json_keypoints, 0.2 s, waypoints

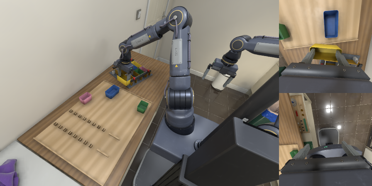R 305 53 283, 0 0 -100, 0 -100 0, 110. L 200 582 125, -1 0 -100, 24 97 0, 71. Base. Camera -434 251 695, 68 21 -70, 43 -89 15
{"right": {"points": [305.0, 52.7, 403.3, 304.9, 117.5, 283.2, 304.9, -12.5, 283.4]}, "left": {"points": [200.3, 582.6, 245.1, 210.5, 626.7, 125.0, 188.8, 538.0, 125.3]}, "base": [0.0, 0.0, 0.000]}

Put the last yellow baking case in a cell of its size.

{"right": {"points": [305.2, 52.6, 403.4, 304.9, 117.3, 283.2, 304.9, -12.7, 283.5]}, "left": {"points": [245.9, 613.8, 244.0, 258.4, 658.5, 124.0, 233.9, 568.6, 124.1]}, "base": [0.2, 0.0, 0.000]}
